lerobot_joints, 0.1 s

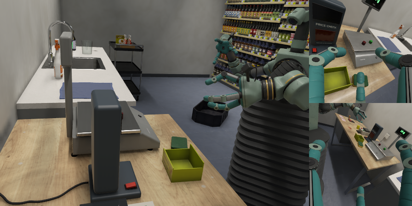R joints 53 34 -11 108 -88 104 -148, 408 -111 330, -19 96 -19, 98 18 -7, 142, tips 0 -82 147, 71 41 147, -71 41 147. L joints 121 135 -81 112 -96 64 -68, 245 671 287, 95 17 -27, 32 -48 81, 66, tips 0 41 147, 35 -20 147, -35 -20 147. Torso joints 369. Camera 64 1412 513, 42 -84 -34, -88 -48 8
{"right_j1.pos": 52.8, "right_j2.pos": 33.6, "right_j3.pos": -10.8, "right_j4.pos": 108.0, "right_j5.pos": -88.1, "right_j6.pos": 104.4, "right_j7.pos": -148.4, "right_grip.pos": 100, "right_thumb_x.pos": 0.0, "right_thumb_y.pos": -81.8, "right_thumb_z.pos": 146.7, "right_index_x.pos": 70.7, "right_index_y.pos": 40.8, "right_index_z.pos": 146.7, "right_middle_x.pos": -70.7, "right_middle_y.pos": 40.8, "right_middle_z.pos": 146.7, "left_j1.pos": 120.6, "left_j2.pos": 135.3, "left_j3.pos": -81.4, "left_j4.pos": 112.0, "left_j5.pos": -96.1, "left_j6.pos": 63.7, "left_j7.pos": -68.0, "left_grip.pos": 46, "left_thumb_x.pos": 0.0, "left_thumb_y.pos": 41.4, "left_thumb_z.pos": 146.8, "left_index_x.pos": 35.3, "left_index_y.pos": -20.1, "left_index_z.pos": 146.9, "left_middle_x.pos": -35.3, "left_middle_y.pos": -20.0, "left_middle_z.pos": 146.9, "t1.pos": 369.4}

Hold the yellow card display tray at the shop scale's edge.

{"right_j1.pos": 52.8, "right_j2.pos": 33.6, "right_j3.pos": -10.8, "right_j4.pos": 108.0, "right_j5.pos": -88.1, "right_j6.pos": 104.4, "right_j7.pos": -148.5, "right_grip.pos": 100, "right_thumb_x.pos": 0.0, "right_thumb_y.pos": -81.8, "right_thumb_z.pos": 146.7, "right_index_x.pos": 70.7, "right_index_y.pos": 40.8, "right_index_z.pos": 146.8, "right_middle_x.pos": -70.7, "right_middle_y.pos": 40.8, "right_middle_z.pos": 146.8, "left_j1.pos": 120.8, "left_j2.pos": 136.6, "left_j3.pos": -84.5, "left_j4.pos": 114.3, "left_j5.pos": -103.2, "left_j6.pos": 60.3, "left_j7.pos": -52.4, "left_grip.pos": 47, "left_thumb_x.pos": 0.0, "left_thumb_y.pos": 41.4, "left_thumb_z.pos": 146.8, "left_index_x.pos": 35.7, "left_index_y.pos": -20.2, "left_index_z.pos": 147.0, "left_middle_x.pos": -35.7, "left_middle_y.pos": -20.2, "left_middle_z.pos": 147.0, "t1.pos": 369.7}
